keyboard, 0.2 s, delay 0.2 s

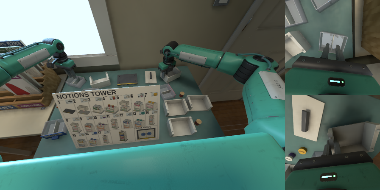R 162 542 560, 0 100 0, 86 0 51, 12. L -483 512 526, -2 100 -10, -96 1 27, 23. Base. Head -6 54. Camera 586, 0 81 58, 100 0 0

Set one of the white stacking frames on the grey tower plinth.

R> a23 r17 s8 q16 x5
